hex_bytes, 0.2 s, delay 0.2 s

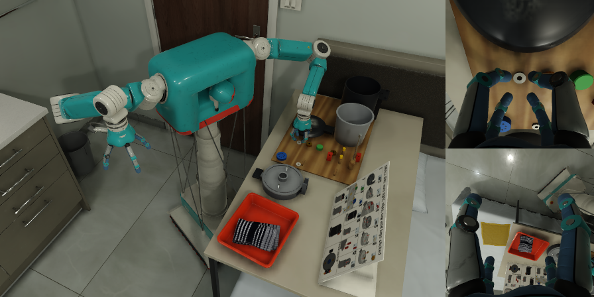R -326 789 789, 0 100 0, 81 0 59, 126, tips 0 -73 123, 72 0 123, 0 72 123, -72 0 123. L 338 1195 1295, -1 100 0, 95 1 32, 36, tips 0 25 123, 25 0 123, 0 -25 123, -25 0 123. Base. Camera 1239, -2 70 72, 100 3 0

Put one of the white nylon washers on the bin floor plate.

8008008008008008000008008008008008008008008008008008008007F58048477F57E17FEB62800800800800800800800800800800800800800800800
